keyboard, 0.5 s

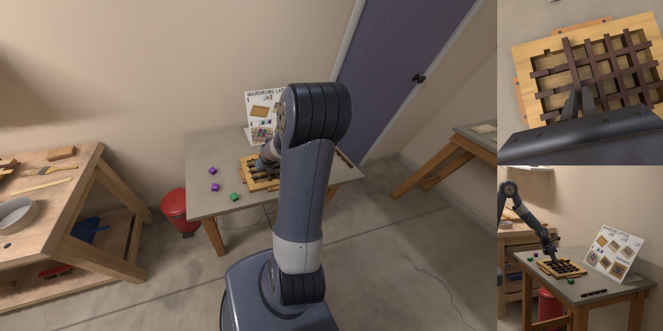R 87 612 541, 2 90 43, 96 -14 26, 11. Base. Camera 653, 0 73 68, 100 0 0

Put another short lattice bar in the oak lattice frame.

> a2 f3 s3 k1 x11
